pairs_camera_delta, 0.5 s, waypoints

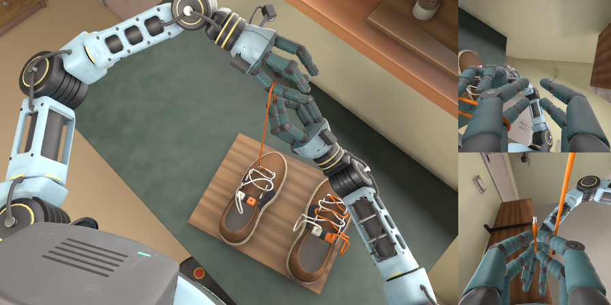R 102 -99 724, -69 -70 -17, -62 70 -34, 4, tips 18 -8 131, 19 11 131, -19 11 131, -19 -11 131. L 127 -124 632, 84 53 13, 27 -19 -94, 15, tips 18 16 132, 19 -16 131, -19 -16 131, -19 16 131. Base. Camera 1025, -6 -38 -92

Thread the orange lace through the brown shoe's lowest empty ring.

R: position x=+0 y=+0 z=+0 rotation rx=-0.1 ry=+0.0 rz=+0.0 grip=-1 thumb thumb_x=+0 thumb_y=+0 thumb_z=+0 index index_x=+0 index_y=+0 index_z=-1 middle middle_x=+0 middle_y=-9 middle_z=+0 ring ring_x=+0 ring_y=+6 ring_z=+0 | L: position x=+0 y=+0 z=+0 rotation rx=+0.0 ry=-0.1 rz=+0.0 grip=-1 thumb thumb_x=+0 thumb_y=+0 thumb_z=+0 index index_x=+0 index_y=+0 index_z=+0 middle middle_x=+0 middle_y=+0 middle_z=+0 ring ring_x=+0 ring_y=+0 ring_z=+0 | base forward=+0 left=+0 turn_left=+0.0
